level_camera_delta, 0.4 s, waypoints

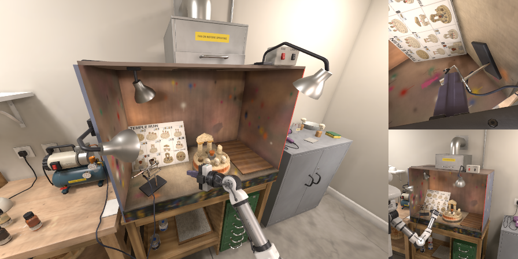R -24 464 525, -79 25 56, 2 93 -38, 0. Base. Head 0 23. Camera 1454, 0 39 92, 100 0 0

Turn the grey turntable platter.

R599514518505498486500 B500500500
